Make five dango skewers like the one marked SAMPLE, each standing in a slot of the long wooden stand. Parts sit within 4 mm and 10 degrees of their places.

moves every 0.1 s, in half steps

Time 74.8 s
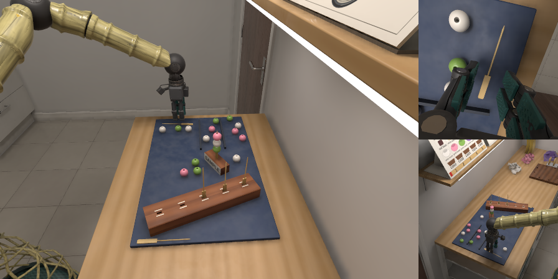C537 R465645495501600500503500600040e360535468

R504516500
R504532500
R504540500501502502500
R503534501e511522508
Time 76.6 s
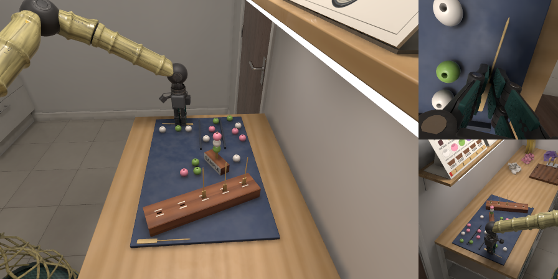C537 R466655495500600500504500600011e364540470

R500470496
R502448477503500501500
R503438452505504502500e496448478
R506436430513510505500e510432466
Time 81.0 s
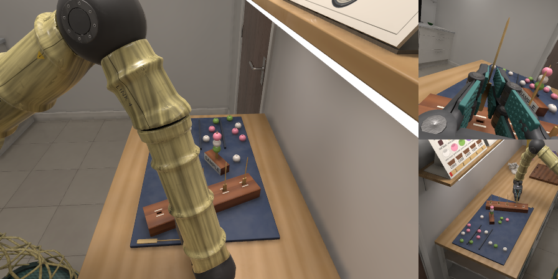C537 R479629365460501592592500540011e457517346

hold
hold
hold
R504506500
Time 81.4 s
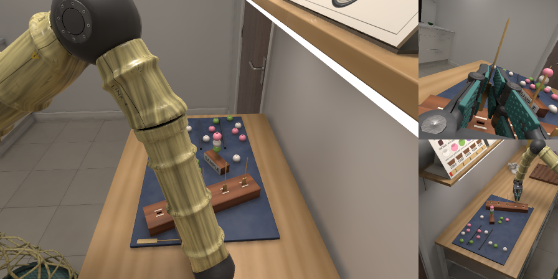C537 R479629365460501591591499540011e458519345

R508508503501500502500
R510514502
R512518501504500503500
R511520499
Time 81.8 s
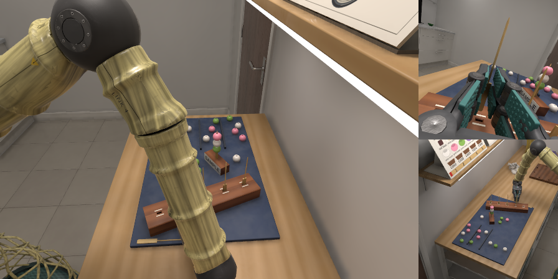C537 R480631366459500591591500541011e461523344

R508522498
R504518500
R498516501
R494520501
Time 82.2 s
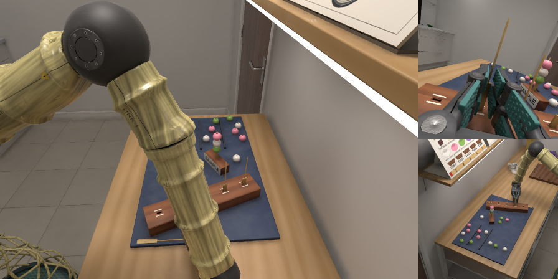C537 R482635366459499591591501541011e463526342

R492526502
R493524503
R495520503
R495512503
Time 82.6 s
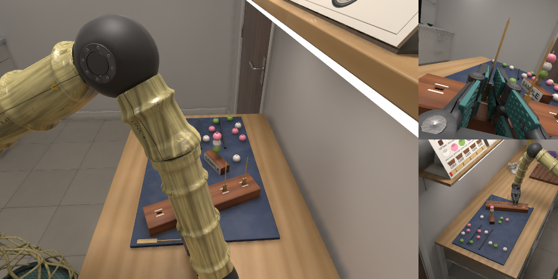C537 R482641366460499591591501540011e464530341

hold
hold
R495498503499500498523
hold
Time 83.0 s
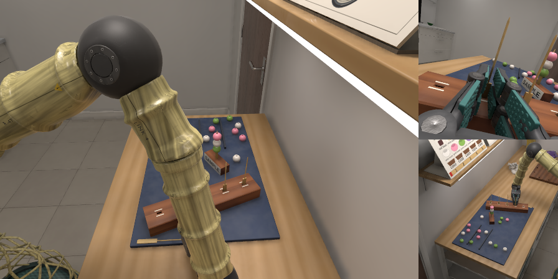C537 R482642366460499591591501540011e464529341

hold
R496498500
R497496499
R501488493
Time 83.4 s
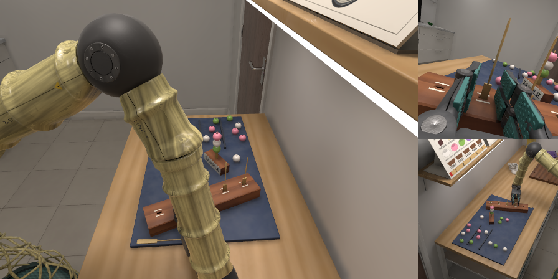C537 R481641366460499591591500540034e463528342

R503476488
R502456490495500503500
R499442494487500506500
R496442500479500512500
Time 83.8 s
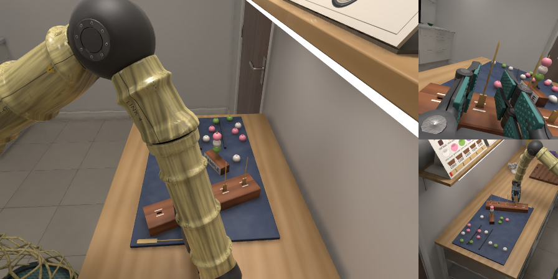C537 R482634363460502591591503540034e459521346

R494448501472502516500
R493456499468504516500
R493460499466504517500
R494464501466504517500e489492561
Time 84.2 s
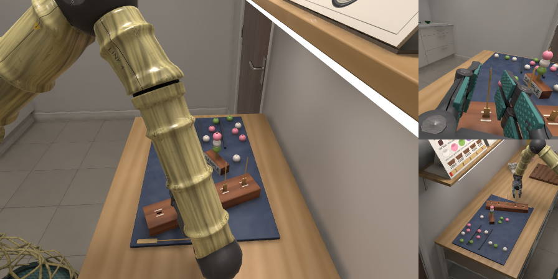C537 R482623363461519590591524534034e451509360

R493464499468506516500e489496561
R495466498468508518500e485492543
R496468495468510518500e478478515
R497468493468510516500e475478521
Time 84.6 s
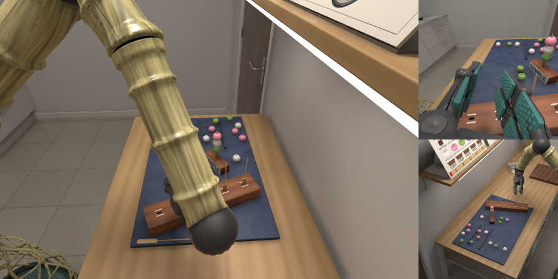C537 R479614363463537585588542520034e443502372

R496470491468512516500
R495474494468514516500
R494476492469514515500e463478547
R485480487469514513500e455466531
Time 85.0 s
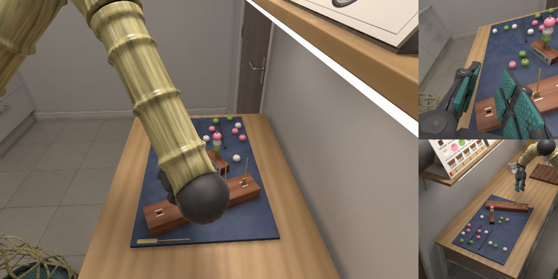C537 R477608362466553578584555500034e436498383

R471480485469516513500e457476543
R461488488468518511500
R460500491468518511500
R462508490469518510500
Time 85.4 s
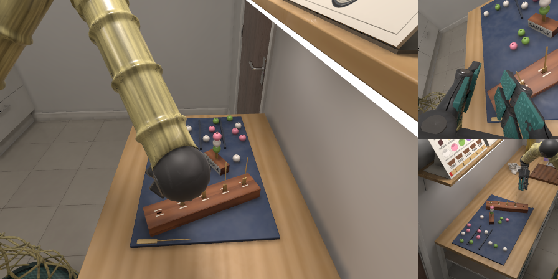C537 R471606359470567568577559475034e427495395

R466518485471520510500
R474526484471522510500
R478530486470522508506e489538574
R473528491470522506500
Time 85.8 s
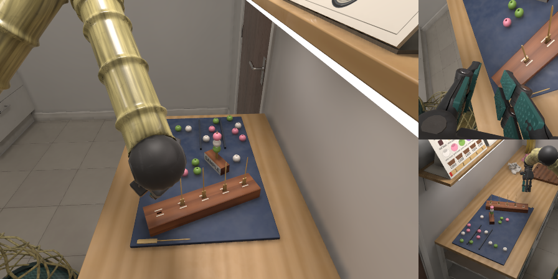C537 R465611355476579556567556450036e424501409

R471524492470522506500
R472526489471524505500
R477530489472526502500
R480532490472526502500
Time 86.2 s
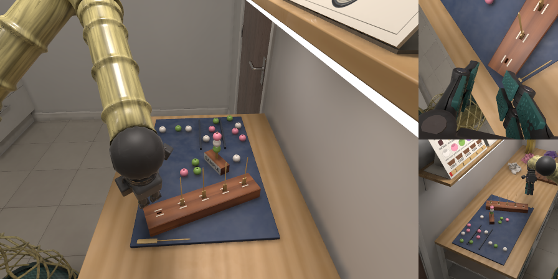C537 R459617353482589542554544428040e421510424

R479530493472526502500e486554567
R478530491473526500500e486558567
R480532490473528500500e483558562
R480532492475528499500e481560558
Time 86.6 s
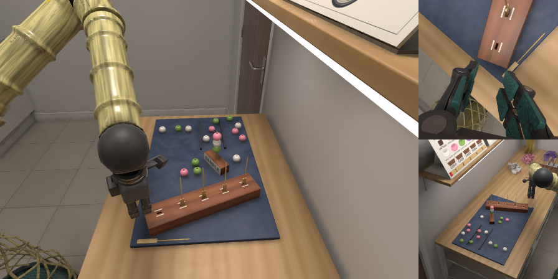C537 R455624351488596526536528411040e418522438

R480532492476528496500
R480532492475528494500
R480534492475528494500
R482534491479526494500
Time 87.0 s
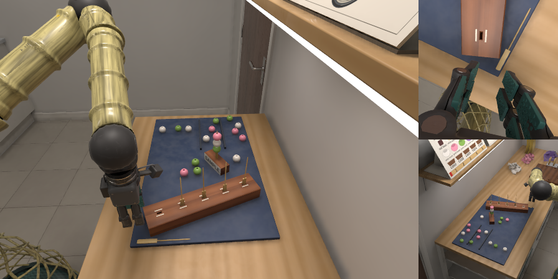C537 R451632349495599510517511402040e413535449

R483536493481522494500e483560537
R483536493487516495500e488552530
R487534495492510497500e497536517
R491526495e505520506
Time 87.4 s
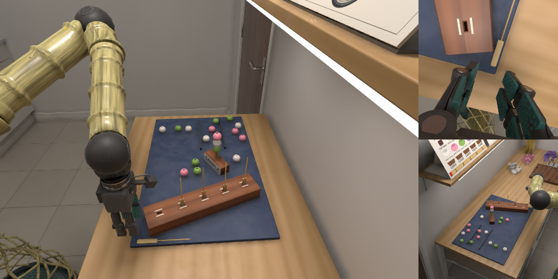C537 R448639348499600501505501400040e411545456

R495516498
hold
hold
R499498498
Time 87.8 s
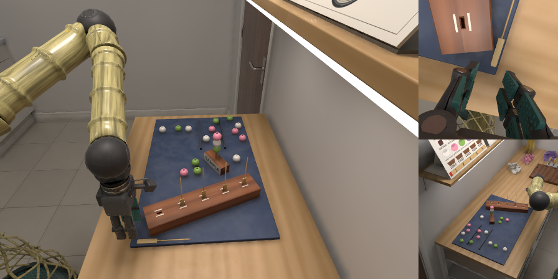C537 R447642347499600500504500400040e412546456

hold
hold
hold
R500500500
R502500499
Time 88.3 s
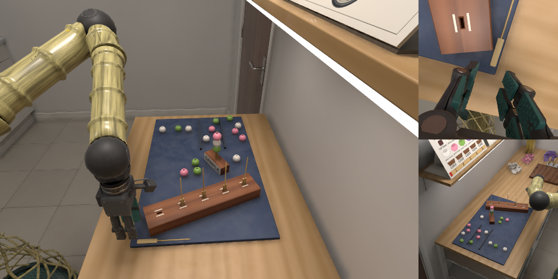C537 R447642347499600500504500400040e412546456

R502500499
hold
hold
R509488500
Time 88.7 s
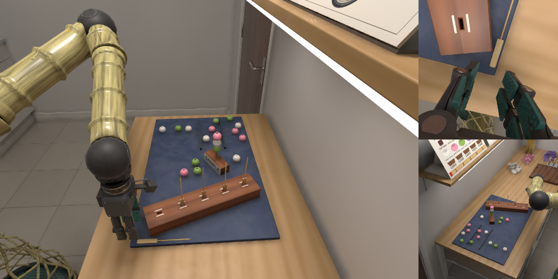C537 R447642347499600500504500400040e412546455

R522480500
R543484501499502498500
R561492502e516508492
R562502503e521514492
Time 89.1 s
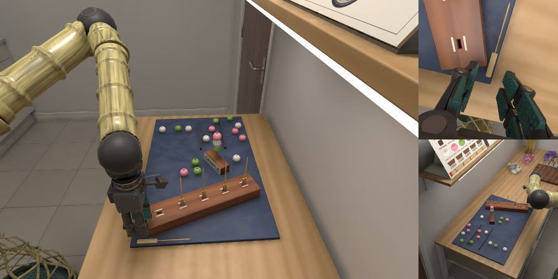C537 R456639347500600500503500400040e414546454

R548512503e521514492
R528514502e516510492
R511512499501500497500e511506495
R502506499
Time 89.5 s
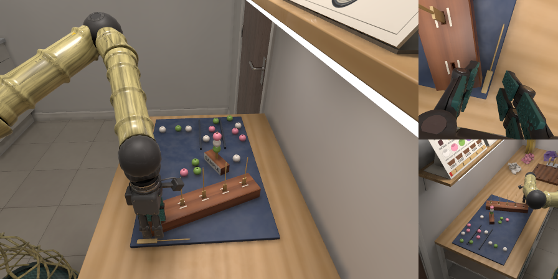C537 R464642348500600500503500400040e418548453

hold
hold
R491488500
R479480497
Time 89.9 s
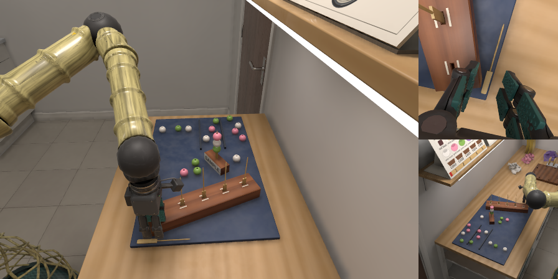C537 R464642348500600500503500400040e417548453

R455482495500498500500
R437492495500496500500e480492510
R440504496e485500510
R454512496499498503500e492504506
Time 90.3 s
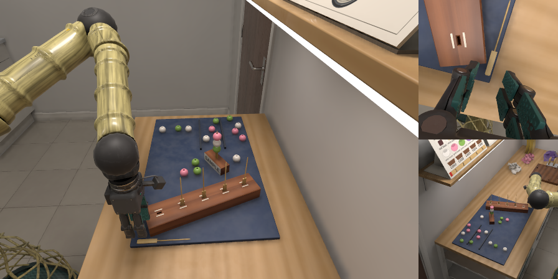C537 R452640346501600500505500400040e413545454

R471514496e499504503
R486512498e503506501
R496508500500500500500
hold
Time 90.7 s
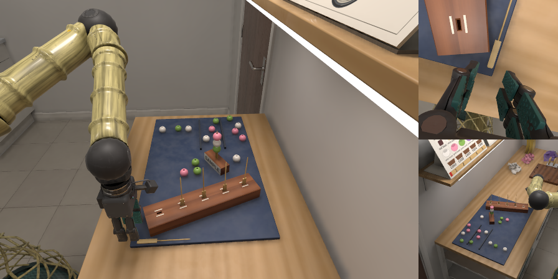C537 R448642346500600500506500400040e413546455

hold
hold
R507488501
R521480501
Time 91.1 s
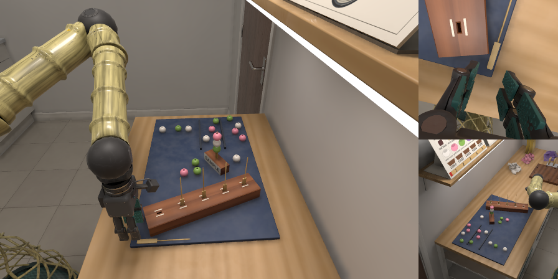C537 R449641346500600500506500400040e413546455

R543482501e508498494
R561492502e518506491
R562504503e522510490
R548512503e522512490
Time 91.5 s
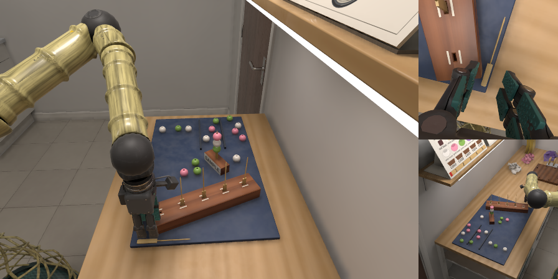C537 R462640347499600500506500400040e416546453

R527512500e516510492
R512510501e509506496
R503506501e504504498
R500502500
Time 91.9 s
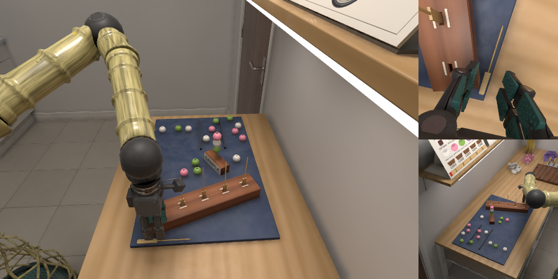C537 R465642347500600500506500400040e419548452

hold
hold
R488488499
R475480499
R453482499502500499500e481486507
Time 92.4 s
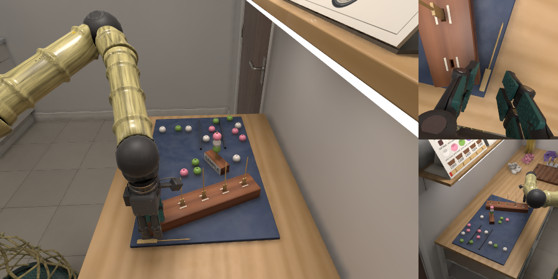C537 R462640347500600500506500400040e417547452

R437490497e478490510
R438502497e482494509
R452512497e490500507
R470516499
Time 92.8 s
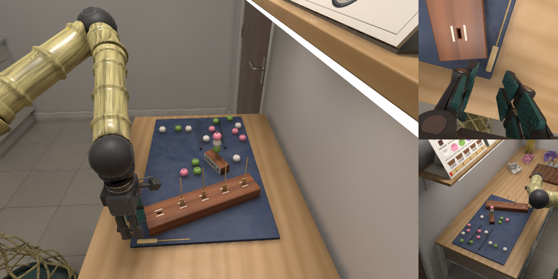C537 R451640346501600500506500400040e414545454

R486514498
hold
hold
hold
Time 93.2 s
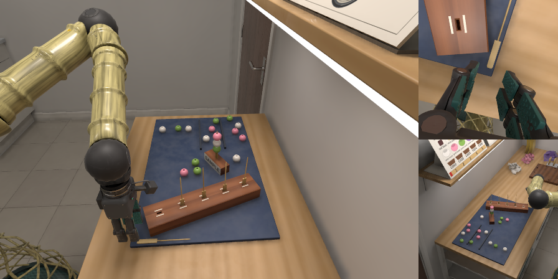C537 R448642346500600500506500400040e414546454

R498500501
hold
hold
R500508500500500500488
R500522500
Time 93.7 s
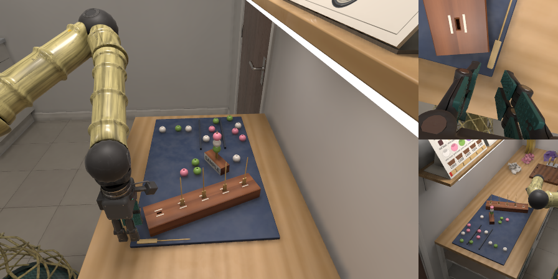C537 R448644346500600500506500400028e414546454

R502540499e516522501
R502552499e521530501
R500546500e518526500
R497532499
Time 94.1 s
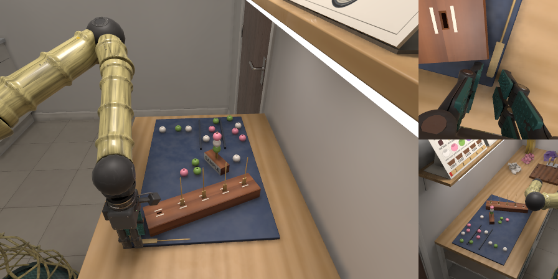C537 R449654346500600500506500400028e418551454

R497518499499500498500
R498510501
hold
R500504500500500500472
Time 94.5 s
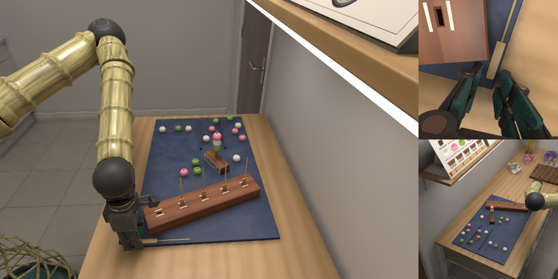C537 R448655346500600500506500400028e419553453

hold
hold
hold
hold
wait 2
